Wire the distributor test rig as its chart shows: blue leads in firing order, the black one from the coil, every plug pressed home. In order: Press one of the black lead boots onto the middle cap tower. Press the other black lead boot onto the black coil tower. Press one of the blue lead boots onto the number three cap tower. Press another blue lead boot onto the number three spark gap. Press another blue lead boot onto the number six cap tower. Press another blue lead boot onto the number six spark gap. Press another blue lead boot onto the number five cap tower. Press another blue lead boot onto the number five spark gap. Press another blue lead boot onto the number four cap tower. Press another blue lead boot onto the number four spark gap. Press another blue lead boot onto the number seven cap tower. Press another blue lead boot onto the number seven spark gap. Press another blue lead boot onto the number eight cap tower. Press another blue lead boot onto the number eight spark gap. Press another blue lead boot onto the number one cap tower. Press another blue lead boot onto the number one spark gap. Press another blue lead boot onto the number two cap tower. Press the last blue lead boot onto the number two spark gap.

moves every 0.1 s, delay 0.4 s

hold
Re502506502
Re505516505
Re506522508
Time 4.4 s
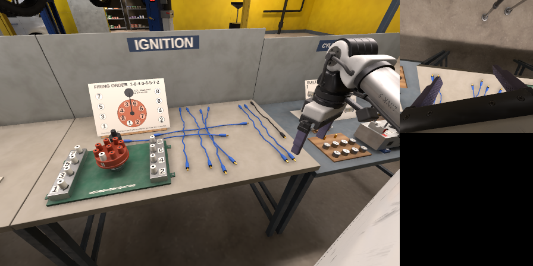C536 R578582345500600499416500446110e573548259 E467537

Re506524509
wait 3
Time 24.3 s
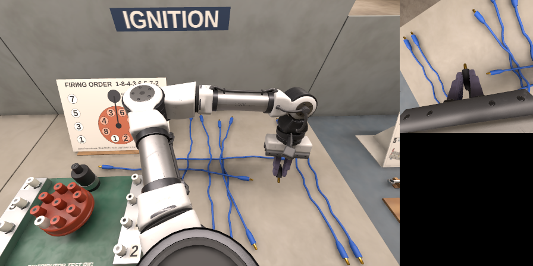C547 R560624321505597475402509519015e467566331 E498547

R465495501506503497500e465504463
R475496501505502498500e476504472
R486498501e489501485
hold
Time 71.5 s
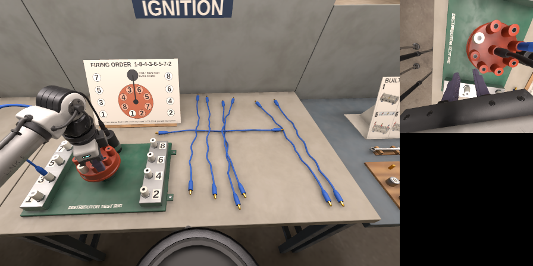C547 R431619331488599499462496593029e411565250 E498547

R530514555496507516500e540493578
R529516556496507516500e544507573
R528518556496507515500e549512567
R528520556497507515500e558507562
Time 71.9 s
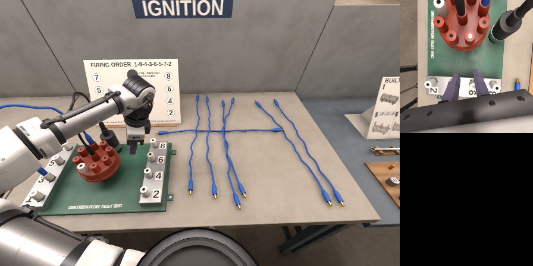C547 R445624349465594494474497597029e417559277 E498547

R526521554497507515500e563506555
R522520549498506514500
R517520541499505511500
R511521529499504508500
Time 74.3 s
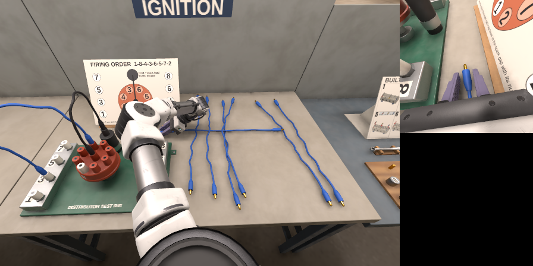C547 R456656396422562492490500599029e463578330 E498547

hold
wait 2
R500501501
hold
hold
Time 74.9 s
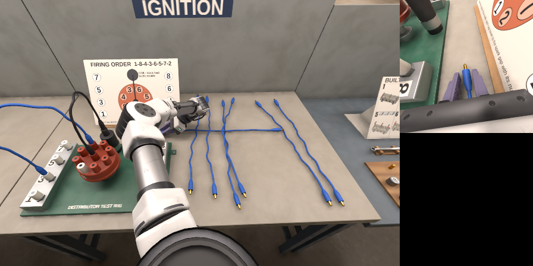C547 R456656396422562492490500599019e464578330 E498547

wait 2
R495494500
R487486500
R474483498
R461485496
R448488495e474485484
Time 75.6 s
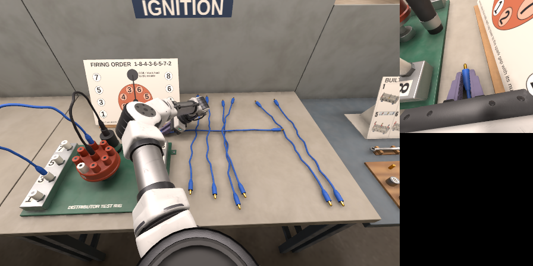C547 R456656396422562492489500599016e464578330 E498547

R439489495
R435489494
R435490493
R436487493501498499500e478490481
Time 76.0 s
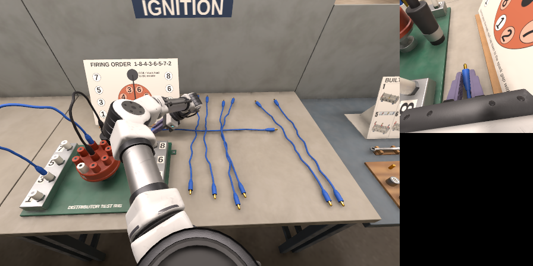C547 R444650395422562492490500599016e454572325 E498547

R440481493502496497500
R457469491505489492500
R477459488508482488500
R497453489511479486500
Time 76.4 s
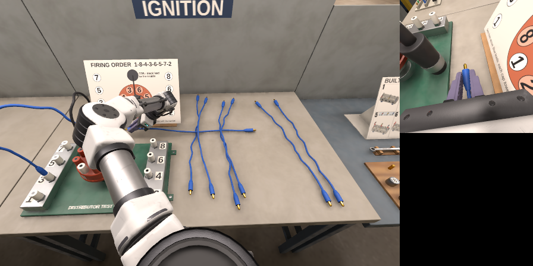C547 R420647393422562492489500599016e445570319 E498547

R511454490512478486500e495476488
R521454492513478487500e497474488
R526454493515477488500e496474486
R528455491516477489500
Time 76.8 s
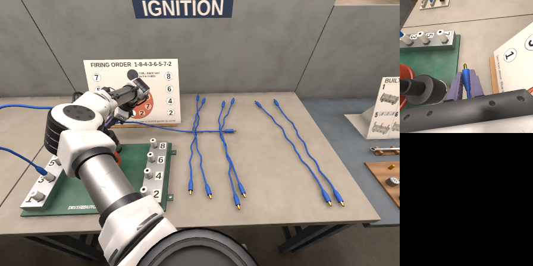C547 R401635389431571485474495597016e438565312 E498547

R529458490516477489500
R529462488516477490500
R529466485517477490500e488478471
R529471481517477491500e485481464
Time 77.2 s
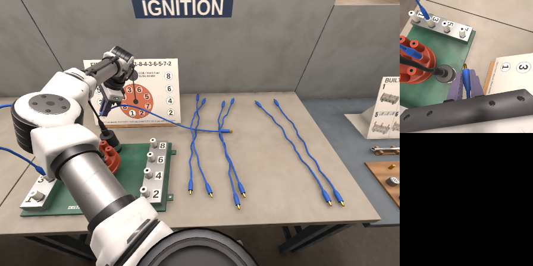C547 R410612385454587483440484578016e435551304 E498547

R528477477517477490500e479495461
R527485474517478490500e477502458
R525493471516478490500e475512455
R523499468516478490500e475518452
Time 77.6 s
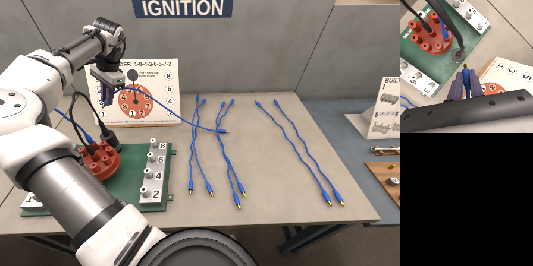C547 R420598381469595491419479554016e431545296 E498547

R520504466517477490500
R516507468518477492500
R511509470518477494500
R504511475518477496500
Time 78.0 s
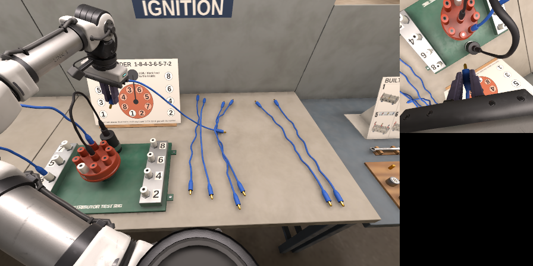C547 R431591370483598507404482520016e422544278 E498547

R497513479518477498500
R490514484517477501500e499507463
R483515488516477503500e501504470
R476517492514477504500
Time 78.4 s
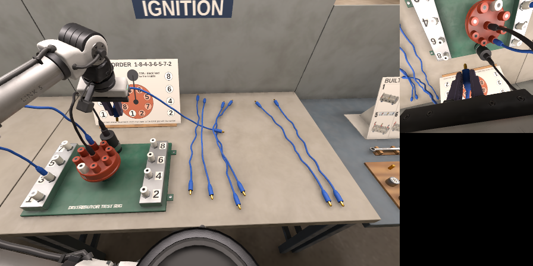C547 R437593357488596527402492484016e414550256 E498547

R471519496513477505500
R470520502511481506500
R471520507508486505500e497510504
R477520511504492503500e497509510
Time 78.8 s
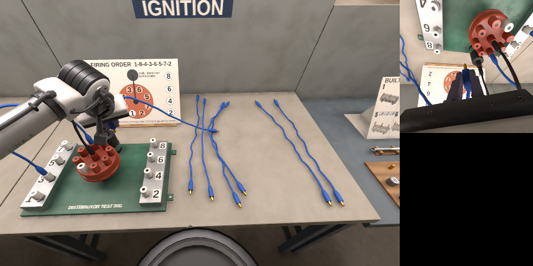C547 R433599349475587543412499452016e413553241 E498547

R483519512
R491514508
R495509504
R499504501
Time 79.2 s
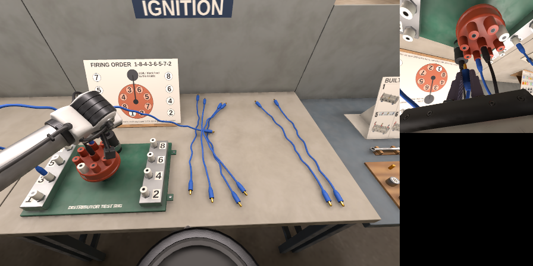C547 R421607350457577547429503430016e412558239 E498547

hold
R500500500
R500500500
hold
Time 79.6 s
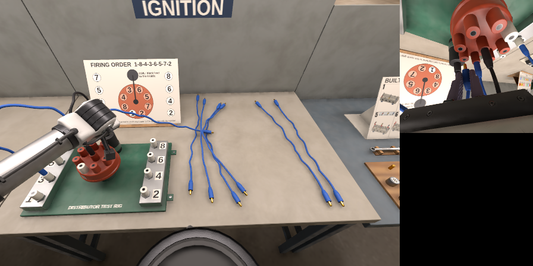C547 R416613353455576546431503428016e411562242 E498547

hold
R500502500
R499503501500500501500
R499505501
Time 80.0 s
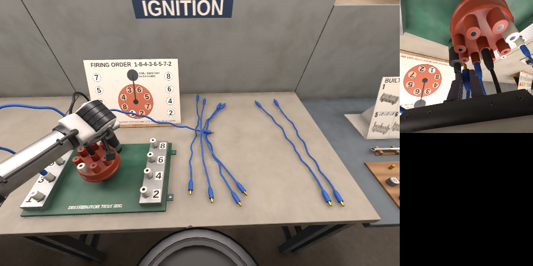C547 R416614354455576546431503428016e411562242 E498547

R500505500
R500506500
R500506500
R500506500
R501506500
